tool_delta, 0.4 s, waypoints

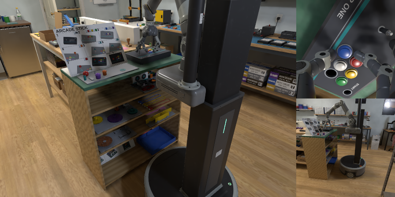R 9 383 1441, 0 100 0, -97 0 26, 36, tips 0 -32 176, 30 96 176, 0 28 178, -30 96 176. Base. Camera 1335, -1 49 87, 100 2 0

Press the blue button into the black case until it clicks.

R500500500500500500506t500497500i500527483m500504500r500525484 B500500500
